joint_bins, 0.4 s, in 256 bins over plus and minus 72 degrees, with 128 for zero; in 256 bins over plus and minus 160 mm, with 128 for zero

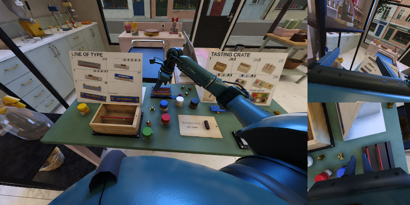R joints 59 37 -45 82 -106 91 -35, 565 -200 99, 14 36 -92, 92 -38 -1, 20. L joints 8 75 71 143 -102 92 44, 300 381 494, 99 10 -7, 11 -99 8, 110. Torso joints 408. Base. Head -19 46. Camera 106 -26 477, 66 -23 -72, -32 -95 0

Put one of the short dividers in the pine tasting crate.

130 130 129 116 130 127 116 46 128 128 128 128 128 128 128 255 128 128 128 128 128 128
